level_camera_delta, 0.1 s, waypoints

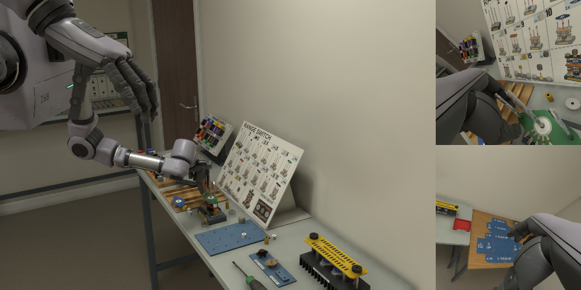R -163 153 599, 0 100 0, 99 0 -11, 96, tips 15 -12 123, 26 105 124, 5 106 125, -16 106 122, -40 102 103. L -80 657 1390, 5 100 7, -26 8 -96, 13, tips 15 -26 124, 22 -65 125, 5 -43 74, -11 -40 66, -27 -38 59. Base. Camera 752, -1 33 94, 100 4 0

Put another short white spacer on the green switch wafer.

R500500500 L494497503499500501499t500499500i500500500m500500500r500500500l500500500 B500500500
